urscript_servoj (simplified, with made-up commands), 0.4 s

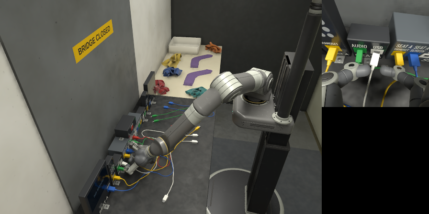R joints -67 65 -30 93 93 -15 58, 667 401 48, 73 -1 -68, 4 -100 6, 18, tips 0 -21 157, 30 124 157, 0 19 159, -30 124 157. Torso joints 868. Camera 225 1206 1047, 24 -78 -58, -96 -27 -3
servoj([-1.1729, 1.1322, -0.5206, 1.6177, 1.6213, -0.2658, 1.0087])
rq_move(226)
set_thumb([0.000, -0.021, 0.157])
set_index([0.030, 0.124, 0.157])
set_middle([0.000, 0.019, 0.159])
set_ring([-0.030, 0.124, 0.157])
set_torso([0.868])

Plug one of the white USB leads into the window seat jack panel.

servoj([-1.1115, 1.0957, -0.4372, 1.6754, 1.1607, -0.3144, 1.4327])
rq_move(237)
set_thumb([0.000, -0.021, 0.158])
set_index([0.030, 0.125, 0.156])
set_middle([0.000, 0.019, 0.160])
set_ring([-0.030, 0.125, 0.157])
